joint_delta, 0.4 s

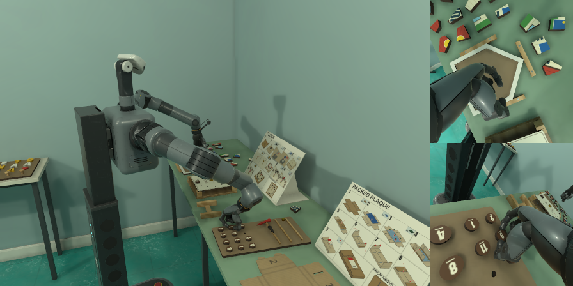R joints 30 87 -63 109 120 -54 -98, 371 -325 10, 1 -1 -100, -27 96 -1, 11, tips 17 27 108, 26 65 109, 6 44 74, -13 40 66. L joints 71 77 -94 90 102 -53 111, 601 355 107, 8 -70 -71, -8 -71 70, 14, tips 17 -25 107, 26 -68 109, 6 -44 74, -13 -40 67. Torso joints 705. Base. Camera -291 -1381 830, 46 83 -32, 87 -49 -2

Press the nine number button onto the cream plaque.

R500500500501499501500489t501505498i500495498m500500497r500500497 L500500500500500500500499t500500500i500501500m500500500r500500500 B500500500
